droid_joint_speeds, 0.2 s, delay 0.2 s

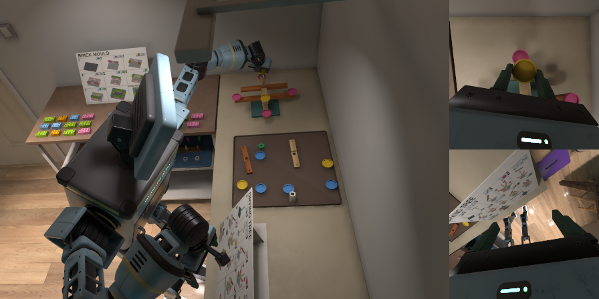R joints 143 43 -87 104 -63 106 -114, 431 -199 403, 0 0 -100, 0 -100 0, 110. L joints 86 103 -81 58 -101 61 59, 190 924 172, -7 49 -87, 99 10 -2, 47. Torso joints 430. Base. Camera 727 -471 1274, -35 56 -75, 91 39 -12

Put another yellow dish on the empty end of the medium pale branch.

[0.00, 0.00, 0.00, 0.00, 0.00, 0.00, 0.00, 0.00, 0.00, -0.03, -0.01, -0.04, 0.01, -0.02, -0.01, 0.65, 0.000, 0.000, 0.000, 0.00]
